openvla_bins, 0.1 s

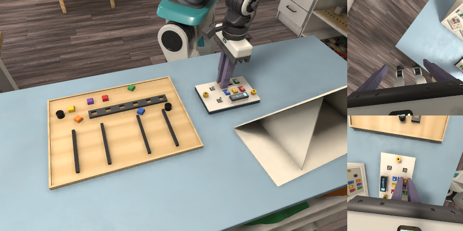R 154 -106 780, -3 65 76, -31 -73 61, 14. L 510 -468 840, -3 65 76, -41 68 -60, 128. Base. Camera 552, 3 -65 -76

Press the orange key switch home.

128 128 128 128 128 128 15 128 128 128 128 128 128 255 128 128 128
